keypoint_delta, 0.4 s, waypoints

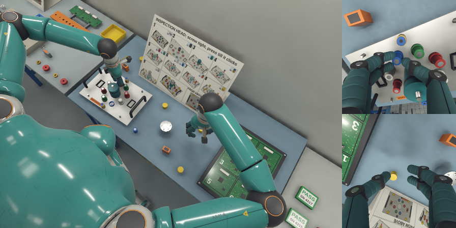R 131 795 300, 1 100 0, -100 1 1, 30, tips 0 -24 145, 12 23 147, -12 23 147. L -224 846 571, -3 100 8, 52 8 -85, 12, tips 0 13 144, 12 -15 145, -12 -16 146. Base. Camera 897, 2 90 43, 100 -2 0

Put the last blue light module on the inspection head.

R500500500496501499505501499t500500500i500500500m500500500 L530440462499501477503500515t500510501i500492501m500494501 B500500500
